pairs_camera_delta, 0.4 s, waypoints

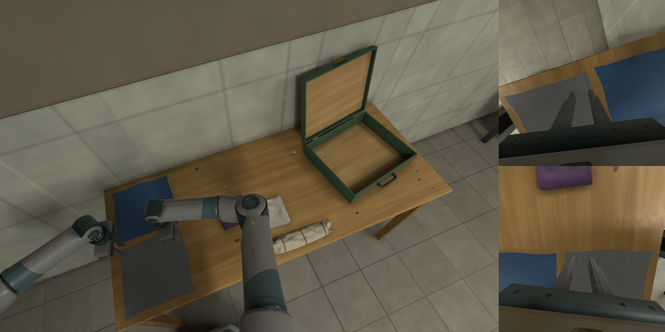R -310 295 1122, 4 54 84, 19 82 -54, 33. L -530 348 1097, 4 54 84, -20 -82 54, 33. Base. Camera 1168, -4 -54 -84

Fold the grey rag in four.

R: position x=-22 y=-5 z=+60 rotation rx=-0.4 ry=-5.2 rz=-8.1 | L: position x=-29 y=+20 z=+45 rotation rx=-0.9 ry=-5.1 rz=-7.9 | base forward=+0 left=+0 turn_left=+0.0
